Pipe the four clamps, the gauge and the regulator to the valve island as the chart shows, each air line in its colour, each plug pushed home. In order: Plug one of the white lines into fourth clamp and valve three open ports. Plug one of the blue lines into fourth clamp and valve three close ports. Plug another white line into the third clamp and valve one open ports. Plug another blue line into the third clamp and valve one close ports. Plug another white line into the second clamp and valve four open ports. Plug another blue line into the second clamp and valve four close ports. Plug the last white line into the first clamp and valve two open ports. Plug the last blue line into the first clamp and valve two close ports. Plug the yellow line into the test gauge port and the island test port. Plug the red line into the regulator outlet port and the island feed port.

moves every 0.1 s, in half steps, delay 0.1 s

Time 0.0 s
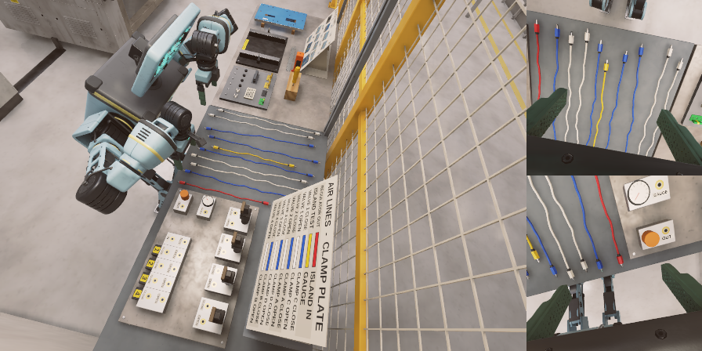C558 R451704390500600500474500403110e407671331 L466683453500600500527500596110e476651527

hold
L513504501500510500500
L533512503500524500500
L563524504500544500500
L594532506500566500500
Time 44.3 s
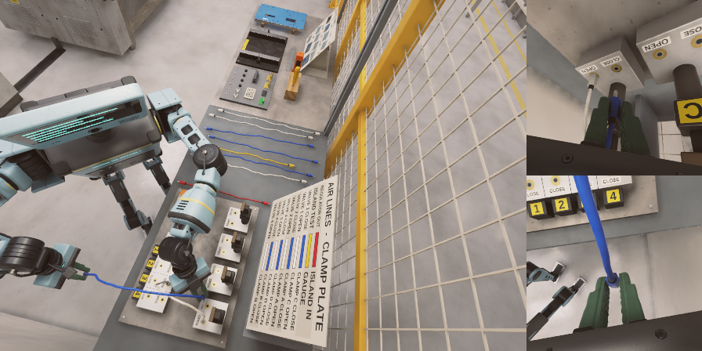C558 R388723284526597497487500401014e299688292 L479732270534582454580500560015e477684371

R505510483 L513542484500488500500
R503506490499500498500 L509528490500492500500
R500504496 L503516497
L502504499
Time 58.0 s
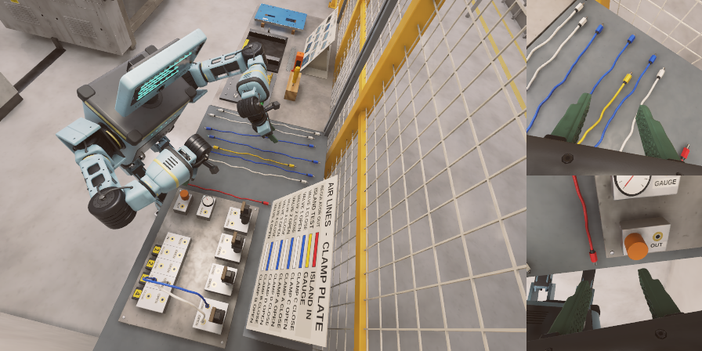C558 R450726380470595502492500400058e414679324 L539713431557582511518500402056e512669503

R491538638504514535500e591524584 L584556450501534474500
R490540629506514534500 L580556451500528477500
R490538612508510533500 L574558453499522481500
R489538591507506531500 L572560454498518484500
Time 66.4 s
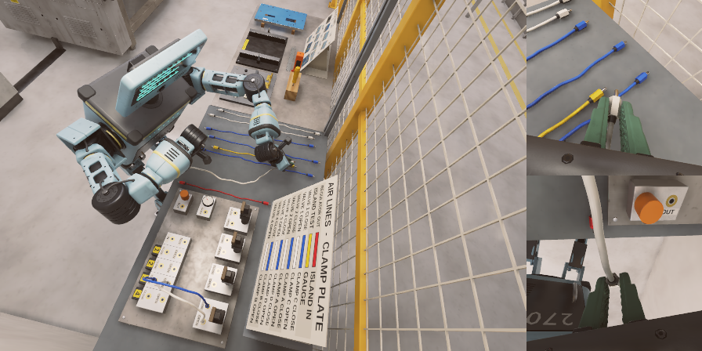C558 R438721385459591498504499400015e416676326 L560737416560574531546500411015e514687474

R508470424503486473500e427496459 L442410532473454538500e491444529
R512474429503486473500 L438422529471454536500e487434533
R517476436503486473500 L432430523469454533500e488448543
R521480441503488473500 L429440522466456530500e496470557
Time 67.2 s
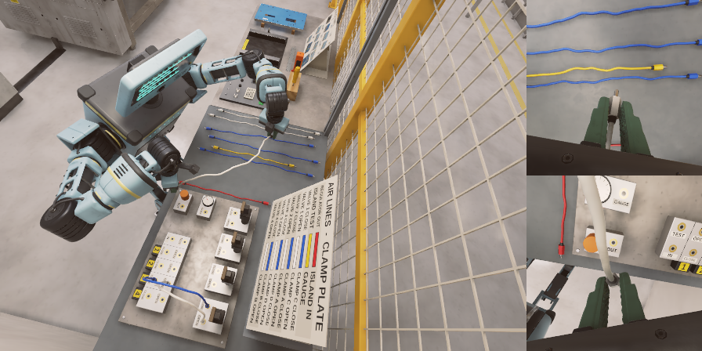C558 R444712359496600499522500402015e389677313 L535709426507599512588500452014e513671494

R518496474505494485500 L455488504476474511500e499506549
R515496482504494488500 L464492501482480509500e498504539
R508498488501496491500 L474494499487488505500
R504500494500498496500 L487498499492494503500
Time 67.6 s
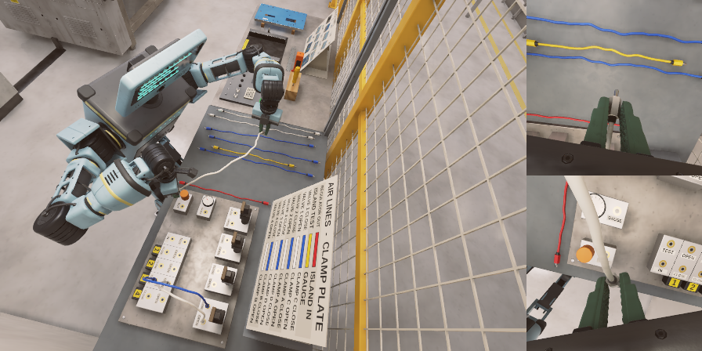C558 R448710354507600502528500404015e384680311 L525706428497600494595501470015e513672504

R501500497
hold
hold
hold
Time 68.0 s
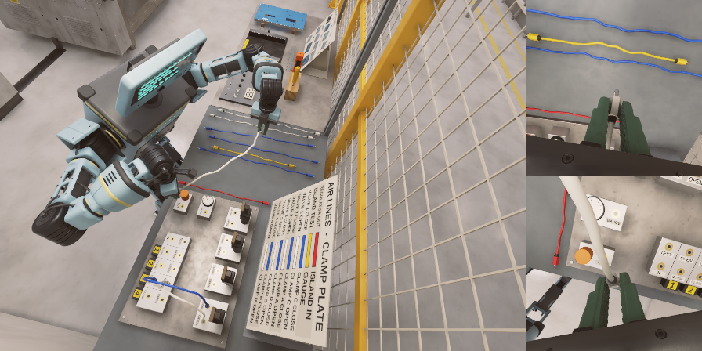C558 R448710353508600502528500404015e383680310 L524706428497600492596501472015e512672506

B501498494
B503494482
B504489465
B506484450
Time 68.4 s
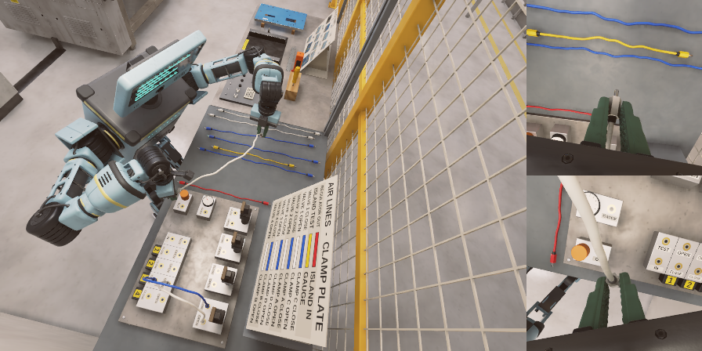C558 R444710350508600501525499403015e380680309 L523706422496600492595501468014e514672502

B508480439
B508477432
B508477430
B508478432
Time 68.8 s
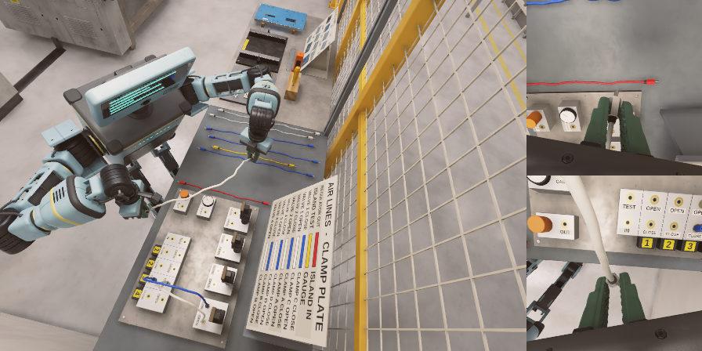C558 R422710331509600500506500400015e354680304 L512706387495600493587501451014e518672471

B507481440
B506484451
B504489465
B502494482
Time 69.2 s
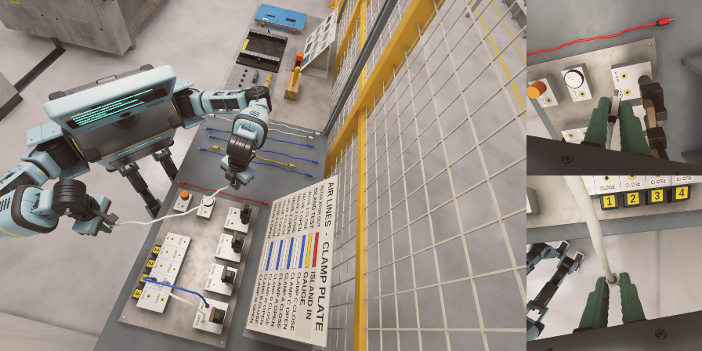C558 R401710320509600499491500400015e325680304 L499706361494600494579501438014e517672438

hold
hold
hold
hold
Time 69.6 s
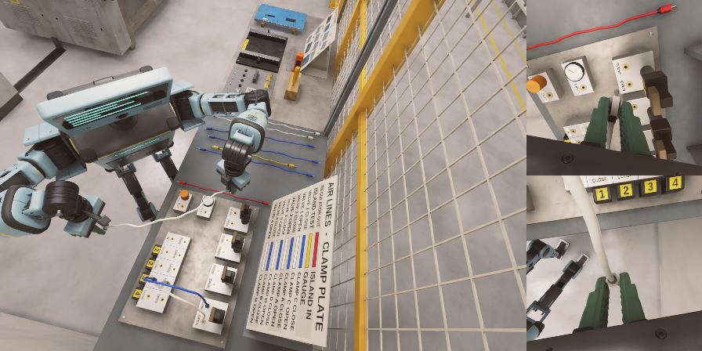C558 R397710318508600499488500401015e320680304 L496706357494600494577501436014e516672433

hold
hold
hold
hold
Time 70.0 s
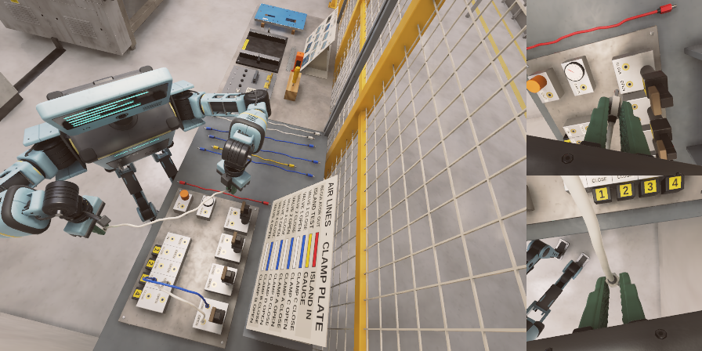C558 R396710318508600499488500401015e320680304 L495706357494600494577501436014e516672433

R499502496 L495504474495488504500
R498504494499500498500 L486510445488472507500
R498510488500500496500 L478516406480454510500
R496512484500500496500 L471522376473440512500e482504445
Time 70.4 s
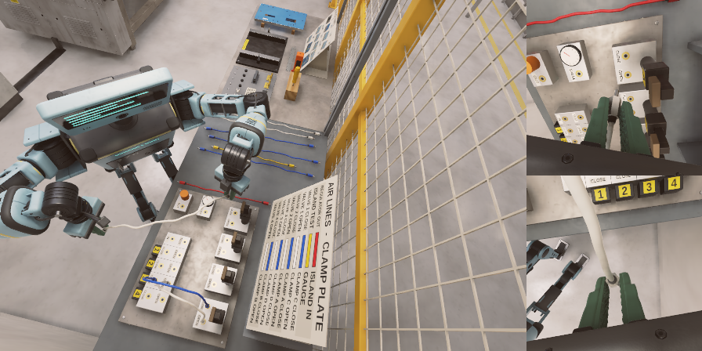C558 R396711317509600498488499401015e320680304 L494707351492599489583501444014e516673430

R495514481500500494500 L466528357466430511500e474502437
R496516478499500492500 L465530349462424506500e465498430
R495518476499500492500 L465532349461422499500
R494520472499500492500 L465532355464424496500
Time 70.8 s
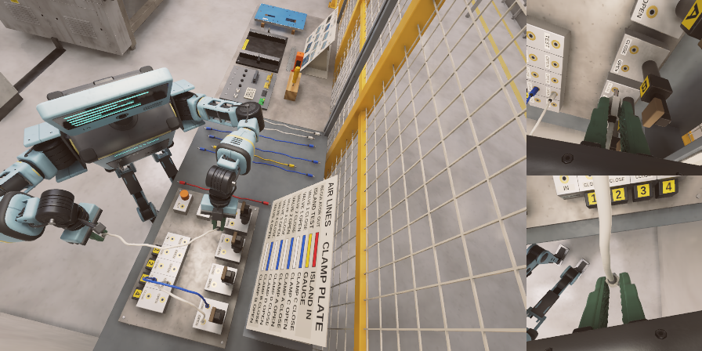C558 R395714313514599498488500401015e316683305 L486713319499592461600500497014e510673416

R493524470499500492500 L469536371470432494500
R493524469499500492500 L477538393476440492500
R493524470499500492500 L490542427485452493500
R493522470498500490500 L500546453494464496500
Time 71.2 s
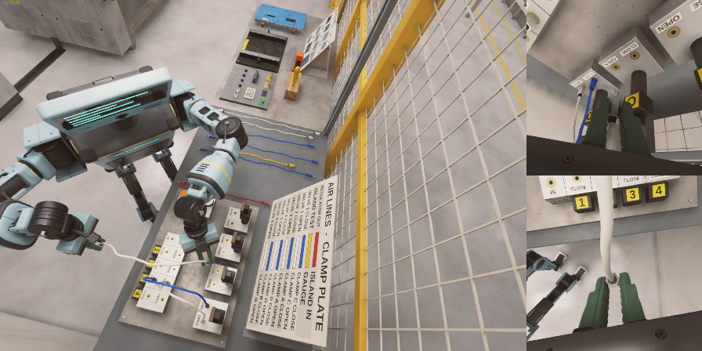C558 R394719306520598498488500401015e310688305 L479721293524583450590500543014e494674396

R494520472498502490500 L512554468497472499500e459524458
R495520474499502492500 L517560472499476498500
R496518478500500494500 L521560475499480498500
R495514481500500494500 L520556480500482500500
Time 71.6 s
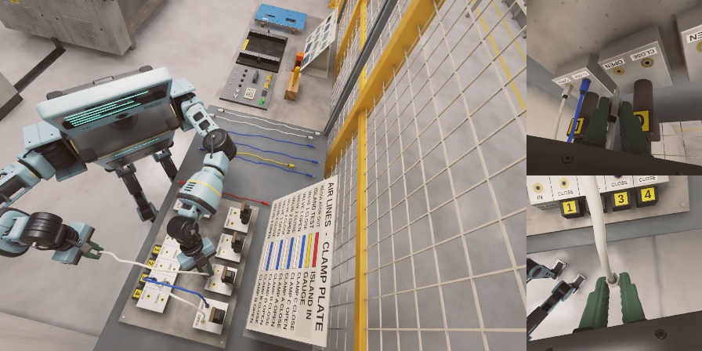C558 R393723301526597497487500401015e305692307 L481731287534582454581500559014e485680387

R497510486 L516542486500486500500
R499506492499500498500 L511530490500492500500
L507514495
R500500500 L502504499
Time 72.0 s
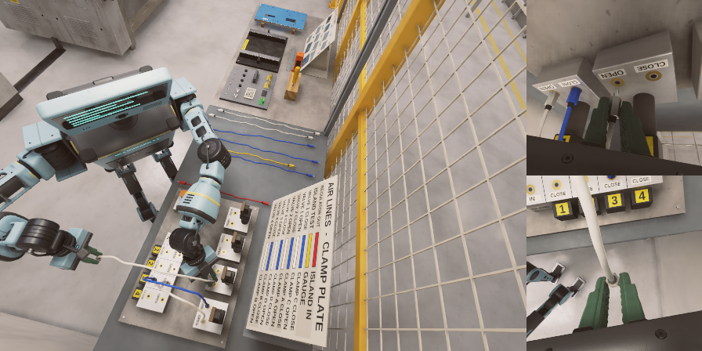C558 R392725298529596496487500401015e303693308 L484742283538582458574500567014e480687382

hold
hold
hold
L500502500
L501506497
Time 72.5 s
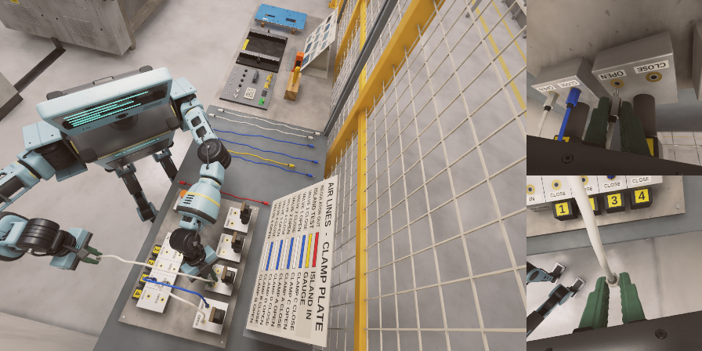C558 R392725298529596496487500401015e303694308 L484742283538582458574500567014e480688382

L500512496
L499512498499500498500
L500512500
R500500500 L500510500
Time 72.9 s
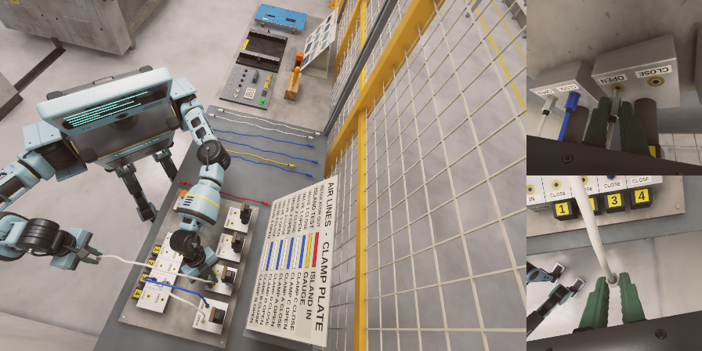C558 R392725298529596496487500401015e303694308 L484744283539582457574500567014e479689381

L500512500
L500514500
L500518500
L501516497
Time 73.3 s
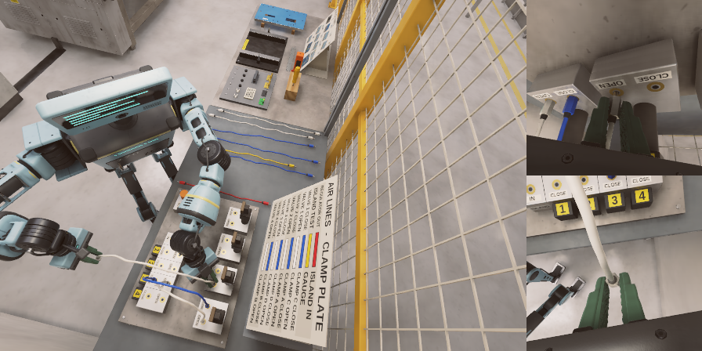C558 R392725298529596496487500401015e303693308 L484745283539581457574500567014e480690381

L501516497
L501520497
L499524498
L500528500
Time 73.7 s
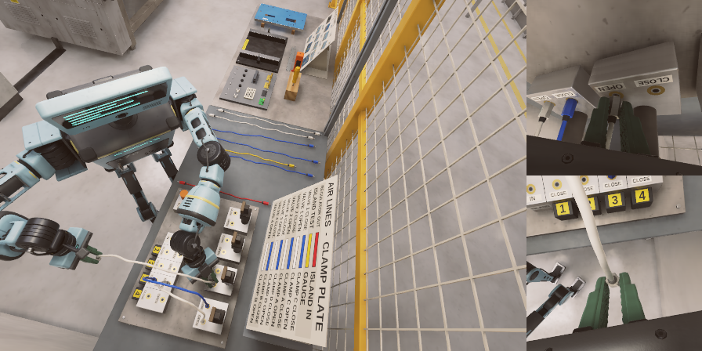C558 R392725298529596496487500401015e303694308 L484747283540581457574500567015e480691381

L500532500503500503500
L500528500
L501502497503500501500
hold
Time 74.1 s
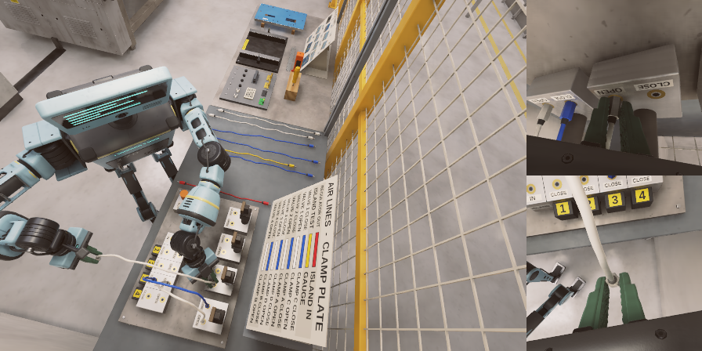C558 R392725298529596496487500401015e303694308 L484748283540580456574500568014e480692381

hold
hold
hold
hold
R507502502499500498500 L500502500501500502510
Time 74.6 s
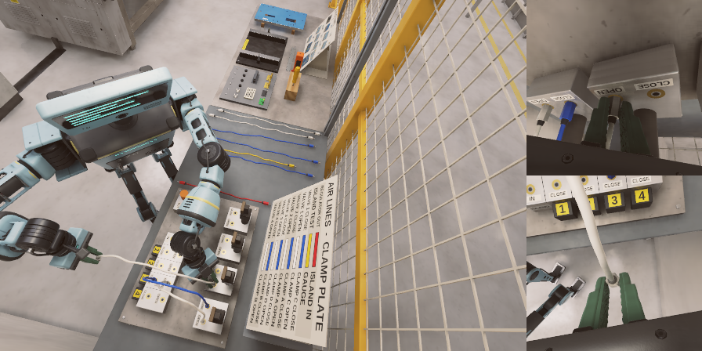C558 R392725298529596496487500401015e303694308 L484748283540581457574499568014e480692381

R515502505500500496500 L500502500501500502509
R524504512500502494500 L496500501
R534504517498502490500 L489496506
R544504520498504488500 L471484519
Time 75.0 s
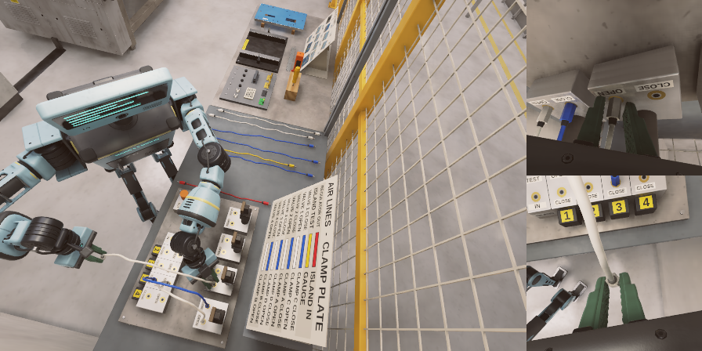C558 R396726300532595495486500401015e304694307 L484748283539582458574500567023e480692381

R553506523499504485500 L457472533500500500504
R561508526498504484500 L457462544
R564508528498504484500 L468458552501502502504e528450528
R565508527496504484500e538498488 L493450567505512507500
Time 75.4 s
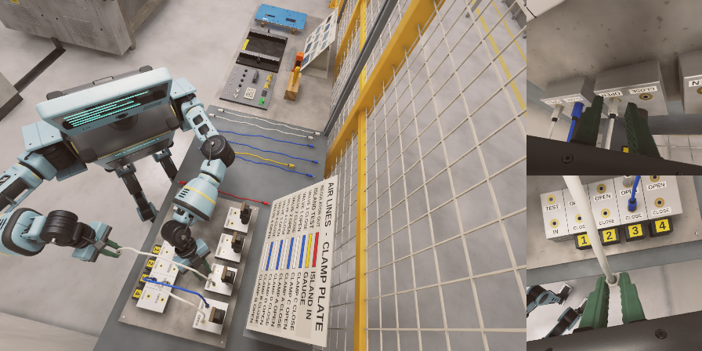C558 R408727305541591493483500401015e309695305 L476742291539581457574500567032e483686384

R567508524496504484500 L519442587512524510505
R566508522496504484500 L538434609523542515500
R561510520499502485500 L547430626530558519506
R553510517498502490500 L551430626537568518500
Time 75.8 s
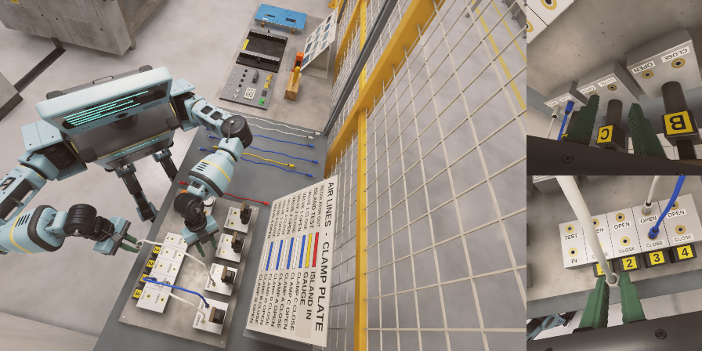C558 R422729309551586490480500402015e318695302 L481729311523589460588499548042e499675400

R549510512499502492500 L549438620540574515503
R547510506500502494500 L543450605542578510500e527492556
R543510501498502494500e535498496 L538462590544582503503
R537512497e531496497 L532472575541584495500
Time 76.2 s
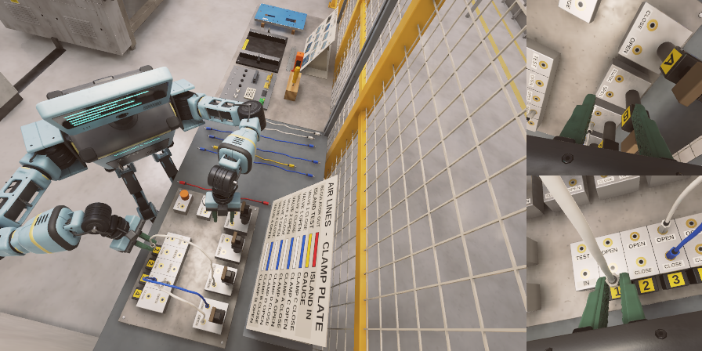C558 R431731311555583489479501402015e327697300 L490718332501598478600500503046e511674419

R534512494e533504498 L529478566539586490503
R532516494 L528482558537588484500
R531520493 L526484552535590479500
R530522495 L523486551528590472500
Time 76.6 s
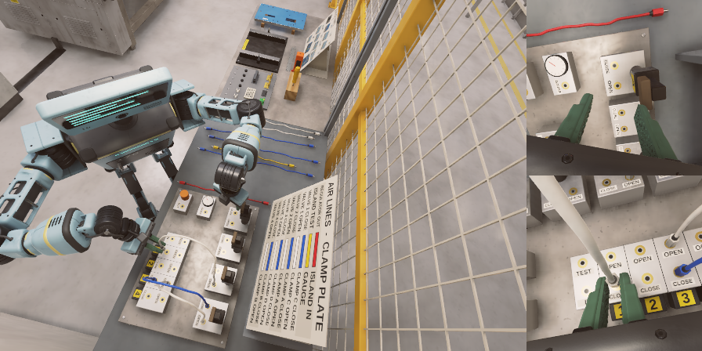C558 R440734310556582488478500402015e334698300 L498712348506599508577500437052e511672419

R530522495 L522486547522590468505e503480525
R530522495 L521488545517588466500e508480540
R528522494 L520490542512584468500e515488552
R524520495 L514492533507568474500e517496551
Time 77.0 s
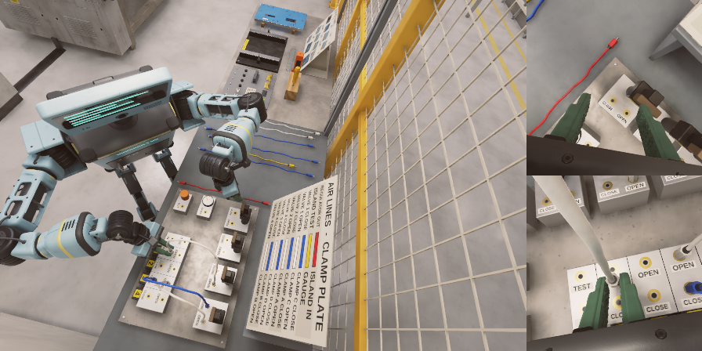C558 R446739309556582488478500402015e340700299 L502709358537593508522500402057e511668424

R518514497 L510494522503550480500e513498542
R510508498 L506496511500528487500e508498527
hold
hold
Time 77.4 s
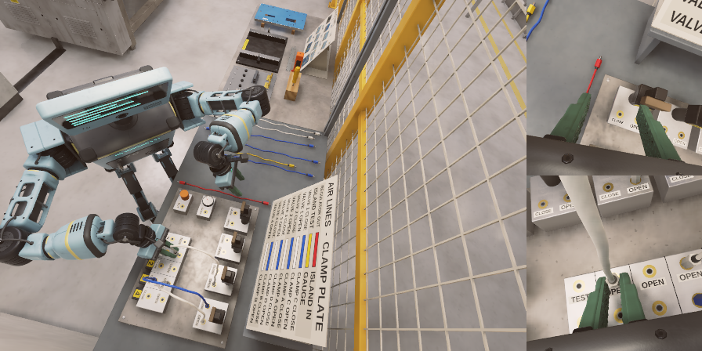C558 R449742308556582487478500402015e344702300 L505708362549587495491500400057e514668433

hold
hold
hold
R505502502
R510502503
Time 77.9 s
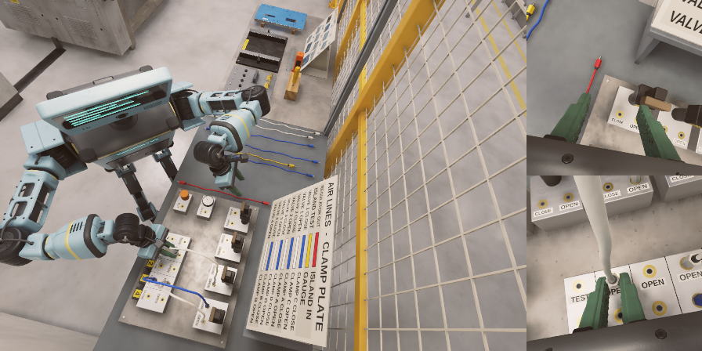C558 R449742308556582487478500402015e344702300 L505708362549587496491500400057e514668433

R510502505
hold
R502502499
R499506498
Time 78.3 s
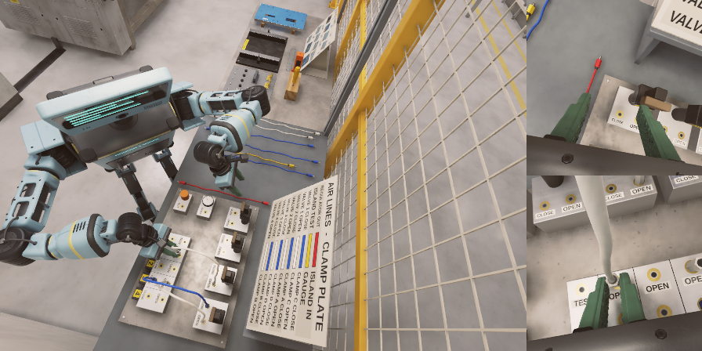C558 R451742309556582488478500402015e345702300 L505708362549587496491500400057e514668433

R500510500
R500512500
R500512500
R500512500
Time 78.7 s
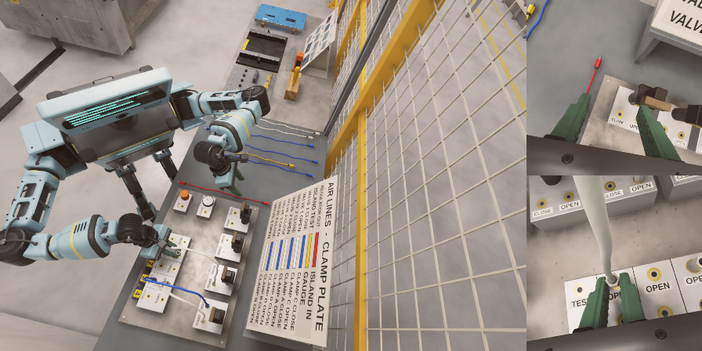C558 R451744308556582487478500402015e345703300 L504708362549587496491500400057e514668433

R498514501
R498516501
R500520500
R501518502
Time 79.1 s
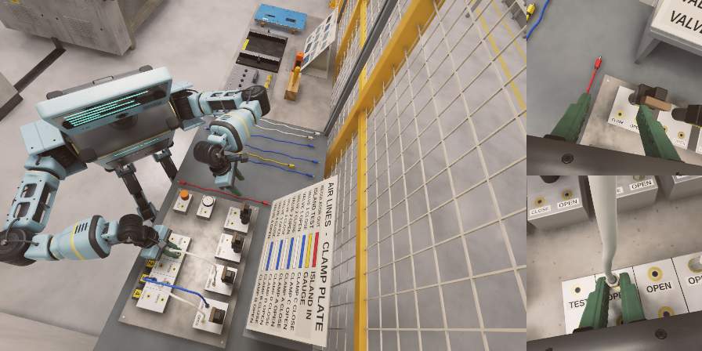C558 R451746308557581487478500402015e345705300 L504708362549587496491500400057e514668433

R501522502
R498526501
R498530501 L502502499
R498528501
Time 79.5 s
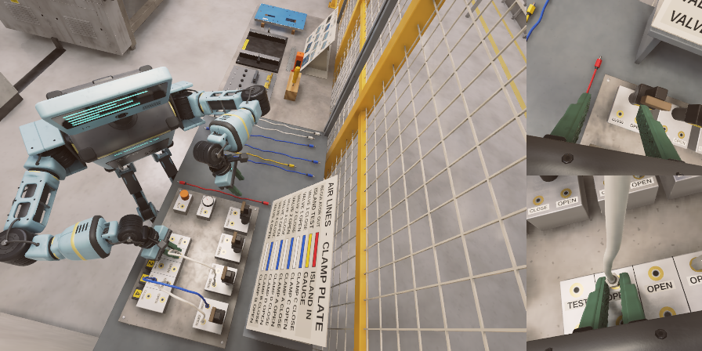C558 R451747308557581487478499402015e345706300 L504708362549587496491500400057e514668433

R498532501
R501502497500500500500
R500502500501500504500
hold
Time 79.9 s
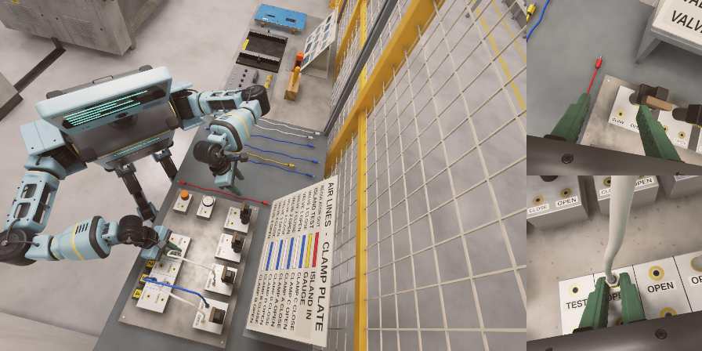C558 R451747308558580487478500402015e344706300 L504708362549587496491500400057e514668433

hold
hold
hold
R500502500501500502510
R499502503501500504500
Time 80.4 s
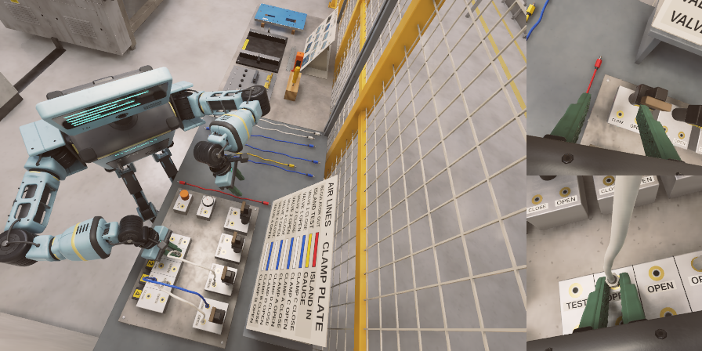C558 R451747308557581487478500402015e345706300 L504708362549587496491500400057e514668433

R499502503501500504507
R498498501
R494494500
R480484503
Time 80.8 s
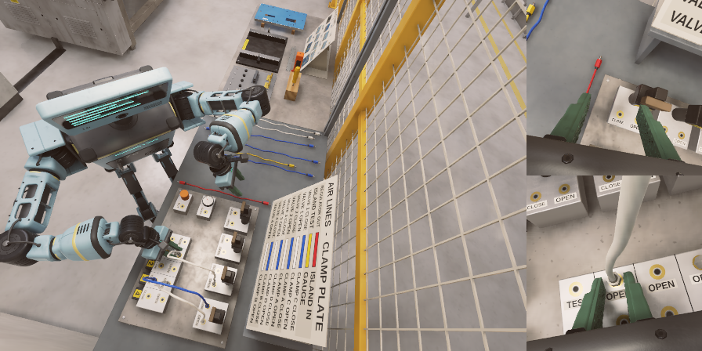C558 R451748309556582488478500402024e345706300 L505708362549587496491500400057e514668433

R460474506500500500504
R444464510
R434458512500500500510
R426458519503502508500
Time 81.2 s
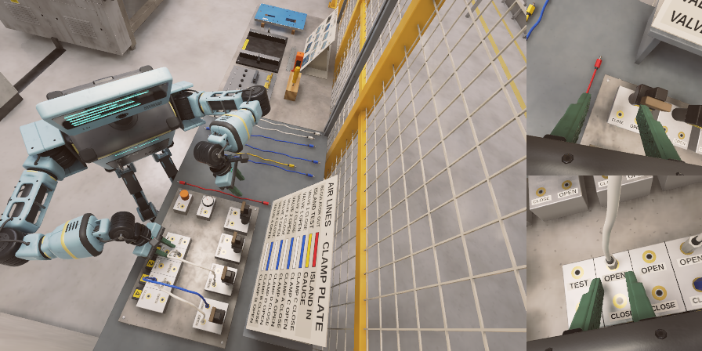C558 R443743310556582487478500402028e338704299 L505708362549587496491500400057e514668433

R420458525506506521510e463454503
R413454535511512541500
R403450542516516560509
R400452548520518571500
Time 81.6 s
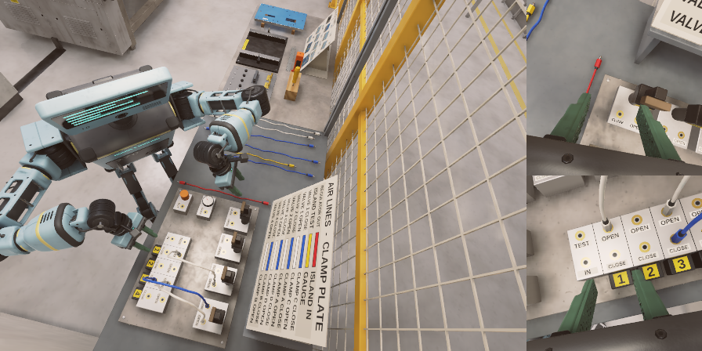C558 R426733316543590489474501404044e330695300 L504708362549587496491500400057e514667433

R405454548523520575504
R424462541522518564500e542450510
R445472529517514547500e524450512
R468484518510508528500e514466510
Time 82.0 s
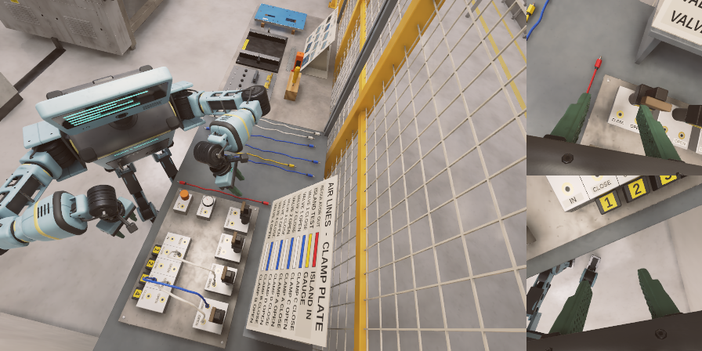C558 R407724326495600502461500408057e338683301 L505708362549587496491500400057e514668433

R488492507505504513500e506484504
hold
hold
hold
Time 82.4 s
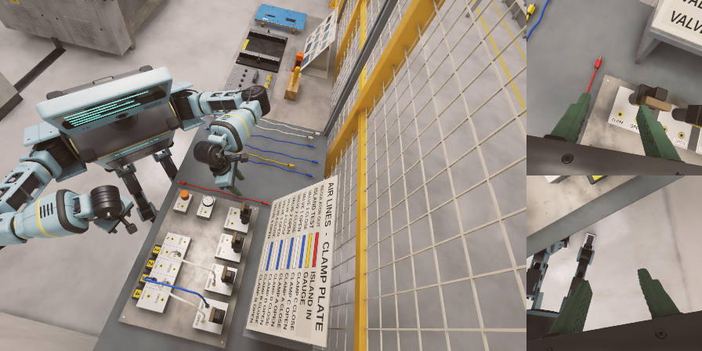C558 R403722328483598508457500410057e339678303 L504708362549587496491500400057e514668433

B500501504
B501504514
B502509529
B502513543
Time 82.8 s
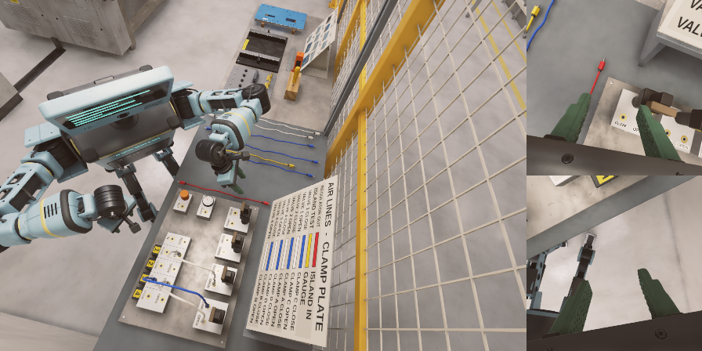C558 R406722329483598508460500408057e342678302 L507708366549587497494500400057e515668435

B503516555
B503519564
B503521571
R501500502 B503522573
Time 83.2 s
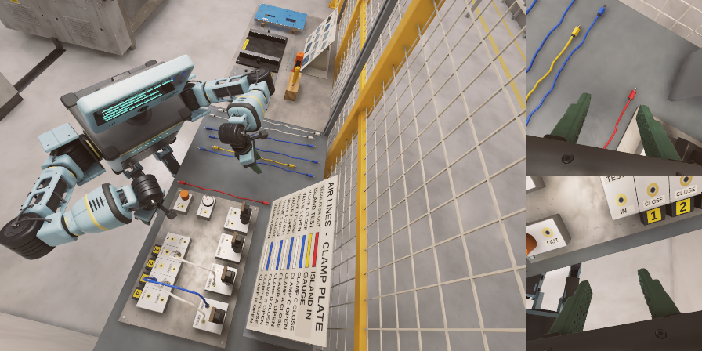C558 R427722337481598505474500404057e369678301 L521708388549587504508500400057e519668459

B503522573
B503521570
B503519565
B503516556
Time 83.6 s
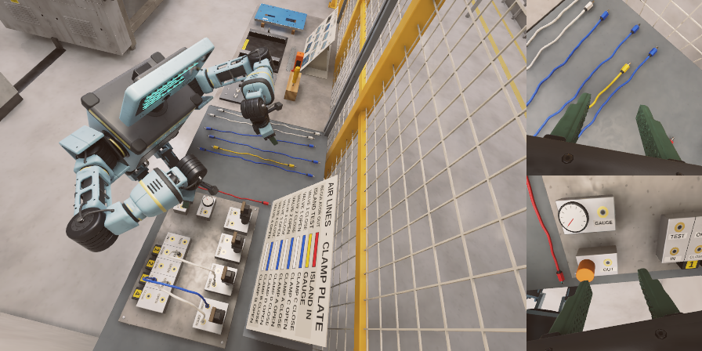C558 R458722357481598500497500400057e406678307 L538708428547587515532500405057e519668493

B502513545
B502509532
B501505517
hold
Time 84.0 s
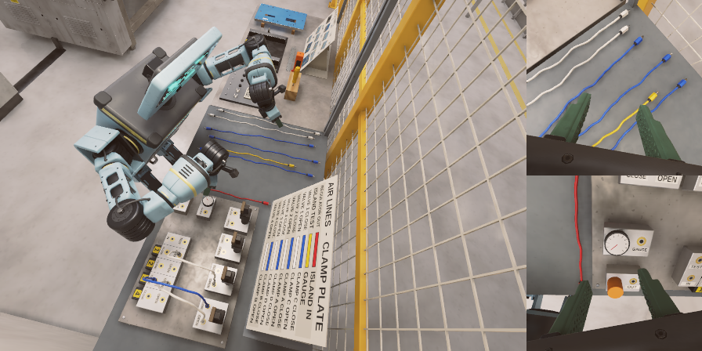C558 R471722369481598498509500400057e429678314 L542708449544587521542500409057e514668515

hold
hold
hold
hold
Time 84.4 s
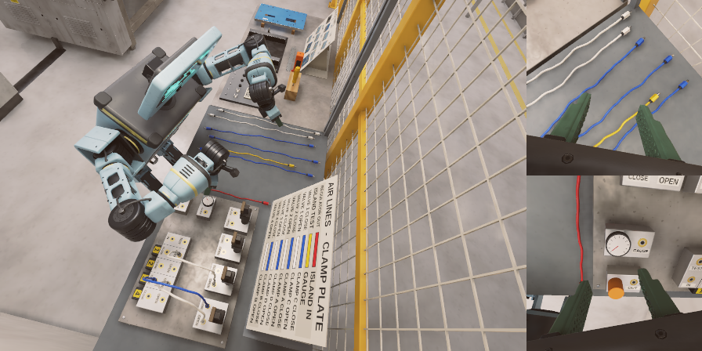C558 R472722369481598498510500400057e430678315 L541708450544587521543500410057e514668516

hold
hold
R495504521500504504500 L510506492501506497500
R488510549499508509500 L523516483504516492500
R480518584498514518500 L543528471505526485500
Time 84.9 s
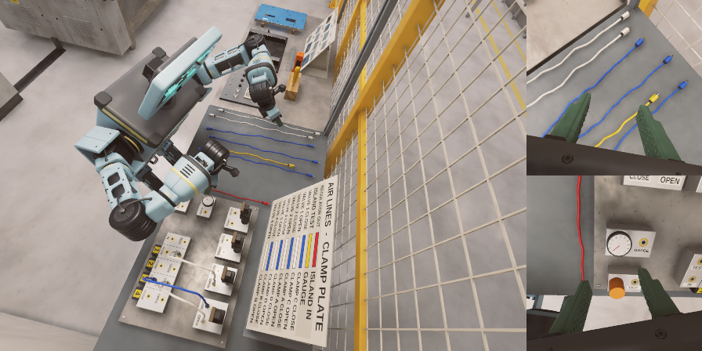C558 R471722371480598498509500400057e431678316 L542709449545587521542500409057e514668516

R472524615498518524500 L557536459506534481500
R466530638500522530500e582502578 L569546449506540476500
R462536651502524533500e585512590 L577552444505544475500
R462538651504524535500e580526596 L579554443504542475500
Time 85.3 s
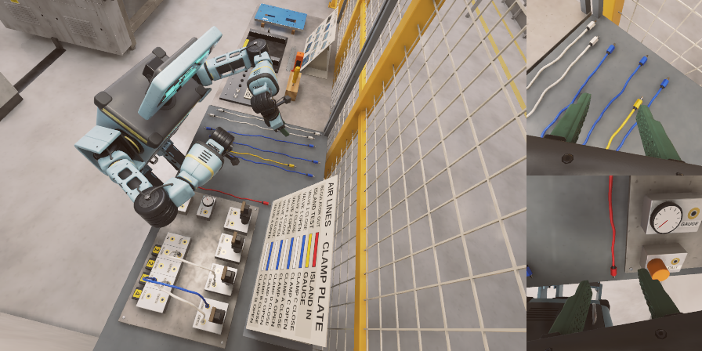C558 R466727394463593501496500400057e446678328 L554716441560579512520500402057e517672512

R464540645506522534500e572540595 L576554446500536477500
R467540625506518534500e557546585 L570558448499528479500
R474540601507512531500 L569560449498522484500
R481542575508506527500 L570566446499518485500e514542463
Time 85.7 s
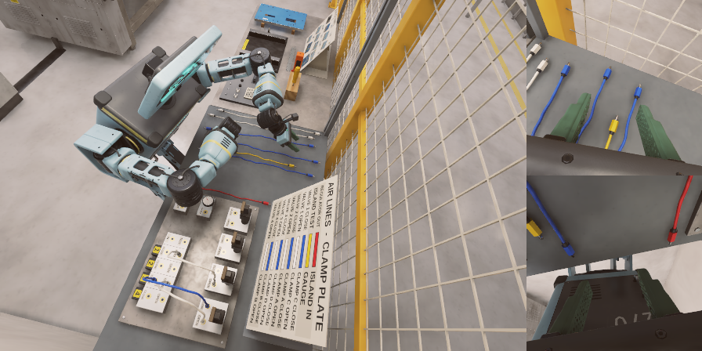C558 R459735424441580510481499402057e462685348 L569728429573568496494500400057e520680508

R485544557508504527500 L573570445497516486500e513544455
R487548545506502528500 L570574448498514488500e514548450
R491548538505500526500 L564568455498510490500
R493538528505500519500 L550550467498508490500
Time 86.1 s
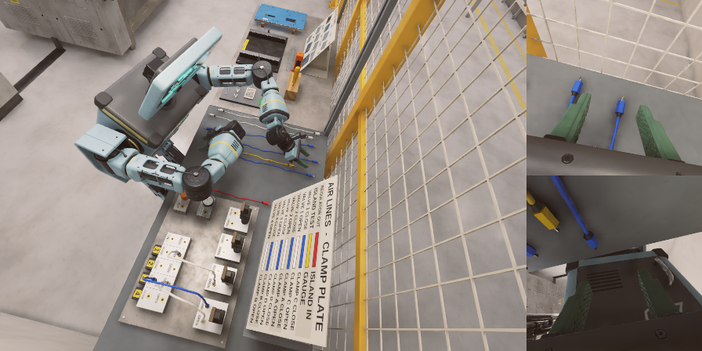C558 R456745438426566516478500402057e468699358 L584743417578561486482500402057e523690498

R494528517504500511500 L532534477
R496514508502500506500 L515516488
R499504503 L505504496497502499500
hold
